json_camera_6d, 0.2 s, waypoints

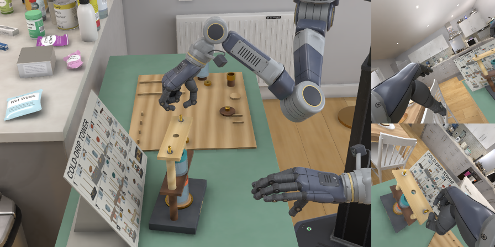R -18 -38 1400, 3 84 54, -94 21 -27, 11, tips 17 28 107, 17 65 108, 6 44 74, -10 40 66, -21 39 59. L 190 159 1076, -69 53 49, 72 53 45, 96, tips 15 12 123, 21 -106 124, 4 -106 125, -13 -107 122, -28 -104 102. Base. Camera 1013, -3 -84 -54
{"right": {"position": [-0.018, -0.038, 1.400], "rotation": [0.336, 0.501, -0.798, -0.941, 0.207, -0.266], "gripper": 0.011, "thumb": [0.017, 0.028, 0.107], "index": [0.017, 0.065, 0.108], "middle": [0.006, 0.044, 0.074], "ring": [-0.010, 0.040, 0.066], "little": [-0.021, 0.039, 0.059]}, "left": {"position": [0.190, 0.159, 1.076], "rotation": [0.018, -0.662, 0.749, 0.724, 0.525, 0.447], "gripper": 0.096, "thumb": [0.015, 0.012, 0.123], "index": [0.021, -0.106, 0.124], "middle": [0.004, -0.106, 0.125], "ring": [-0.013, -0.107, 0.122], "little": [-0.028, -0.104, 0.102]}, "base": [0.000, 0.000, 0.000]}

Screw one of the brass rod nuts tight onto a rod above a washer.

{"right": {"position": [-0.018, -0.048, 1.393], "rotation": [0.336, 0.501, -0.798, -0.941, 0.209, -0.265], "gripper": 0.012, "thumb": [0.017, 0.028, 0.107], "index": [0.017, 0.066, 0.108], "middle": [0.006, 0.044, 0.074], "ring": [-0.010, 0.040, 0.066], "little": [-0.021, 0.039, 0.059]}, "left": {"position": [0.190, 0.160, 1.076], "rotation": [0.018, -0.662, 0.749, 0.724, 0.525, 0.447], "gripper": 0.096, "thumb": [0.015, 0.012, 0.123], "index": [0.021, -0.106, 0.124], "middle": [0.004, -0.106, 0.125], "ring": [-0.013, -0.107, 0.122], "little": [-0.028, -0.104, 0.102]}, "base": [0.000, 0.000, 0.000]}
